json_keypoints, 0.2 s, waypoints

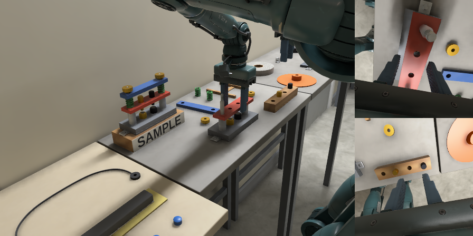R 348 -270 151, 0 0 -100, -1 -100 0, 33. L 378 8 72, 0 1 -100, 100 0 0, 51. Base. Camera -59 717 456, 61 -65 -45, -75 -66 -7
{"right": {"points": [347.5, -270.2, 271.1, 348.0, -243.7, 151.1, 347.6, -296.8, 151.1]}, "left": {"points": [378.5, 7.7, 192.0, 413.9, 8.5, 71.9, 342.4, 8.4, 72.1]}, "base": [0.0, 0.0, 0.000]}

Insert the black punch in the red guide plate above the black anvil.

{"right": {"points": [347.5, -272.3, 269.1, 345.1, -245.5, 149.1, 350.3, -299.0, 149.1]}, "left": {"points": [378.5, 8.7, 209.0, 413.9, 9.5, 88.9, 342.4, 9.4, 89.1]}}
